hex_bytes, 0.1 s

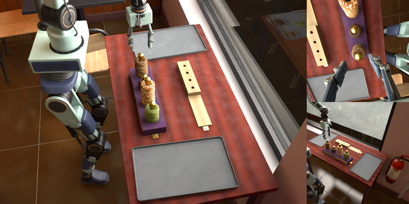R -64 894 1081, 1 100 -1, -96 0 -27, 66. Base. Camera 1113, -1 76 64, 100 1 0

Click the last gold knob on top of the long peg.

81F7977548008008006AF800800800
